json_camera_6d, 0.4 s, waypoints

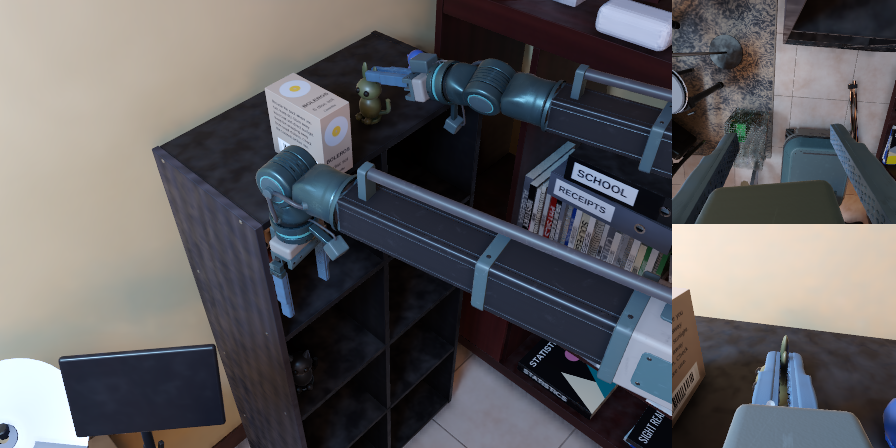R 70 -267 1143, -69 -24 68, 68 -54 50, 6. L -47 106 1026, 7 71 70, 60 -59 54, 80. Camera 1964, -7 -72 -69
{"right": {"position": [0.070, -0.267, 1.143], "rotation": [-0.244, -0.806, -0.540, 0.677, -0.540, 0.500], "gripper": 0.006}, "left": {"position": [-0.047, 0.106, 1.026], "rotation": [-0.797, -0.379, 0.470, 0.600, -0.589, 0.542], "gripper": 0.080}}

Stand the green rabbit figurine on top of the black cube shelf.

{"right": {"position": [0.069, -0.261, 1.151], "rotation": [-0.272, -0.815, -0.512, 0.678, -0.540, 0.499], "gripper": 0.005}, "left": {"position": [-0.047, 0.106, 1.025], "rotation": [-0.797, -0.379, 0.470, 0.600, -0.589, 0.542], "gripper": 0.080}}
